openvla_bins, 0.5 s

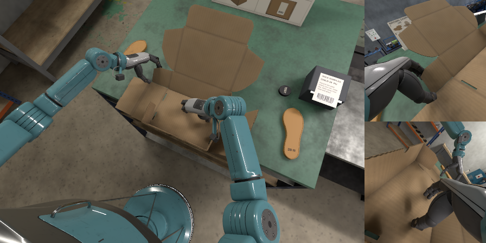R 55 -26 737, 13 23 96, -86 -46 22, 71, tips 15 2 124, 21 89 125, 4 89 125. L -118 -192 797, 43 45 78, -64 77 -9, 50, tips 15 -14 124, 21 -79 125, 4 -80 125. Base. Camera 707, -8 -33 -94

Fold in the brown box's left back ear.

128 128 128 128 128 128 181 128 128 128 128 128 128 128 128 128 115 165 101 166 134 165 133 128 128 128 128 128 128 128 128 128 128 128 128
